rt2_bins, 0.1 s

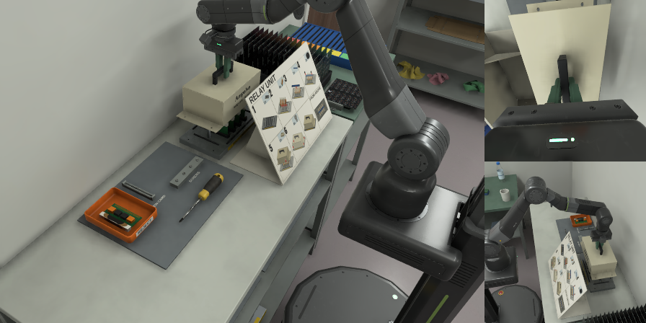R 680 -107 230, -1 1 -100, 100 -1 -1, 14. Base. Camera 74 901 934, 34 -66 -68, -87 -50 5

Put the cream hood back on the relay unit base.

0 128 125 128 128 128 128 255 128 128 128
